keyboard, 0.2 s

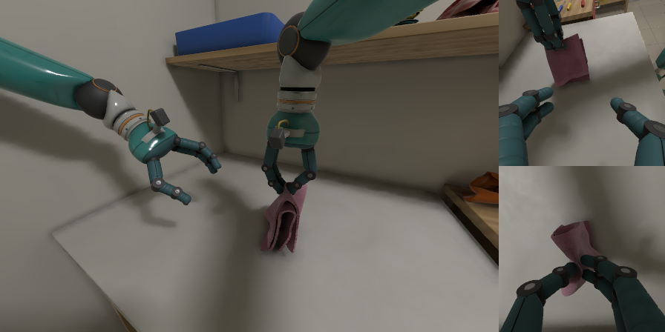R 73 174 295, -1 100 4, -89 -3 46, 4, tips 0 -15 146, 12 6 147, -12 6 147. L -102 166 301, 75 65 -15, -40 26 -88, 79, tips 0 49 145, 12 -47 146, -12 -48 147. Base. Head 26 24. Camera 1075, 0 41 91, 100 0 0

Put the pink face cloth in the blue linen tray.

R> r11 s1 i1 e2 x4 L> a1 r5 s1 k2 l1
